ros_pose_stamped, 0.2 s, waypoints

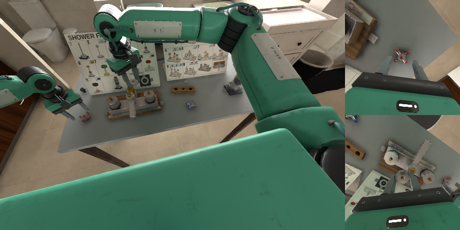R 545 59 177, -1 -1 -100, -62 79 -1, 37. L 525 351 53, 0 0 -100, -48 88 0, 59. Base. Camera 123 -14 525, 52 -13 -85, -24 -97 0
right_pose: {position: {x: 0.5448, y: 0.0589, z: 0.1772}, orientation: {x: 0.326, y: -0.945, z: 0.005, w: 0.005}}
right_gripper: {position: 0.0371}
left_pose: {position: {x: 0.5254, y: 0.3508, z: 0.0526}, orientation: {x: -0.245, y: 0.969, z: 0.001, w: 0.002}}
left_gripper: {position: 0.0595}
base: {forward: 0.0000, left: 0.0000, turn_left: 0.000}

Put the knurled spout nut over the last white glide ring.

right_pose: {position: {x: 0.5359, y: 0.0982, z: 0.1572}, orientation: {x: 0.374, y: -0.927, z: 0.002, w: 0.003}}
right_gripper: {position: 0.0272}
base: {forward: -0.0004, left: -0.0003, turn_left: 0.000}
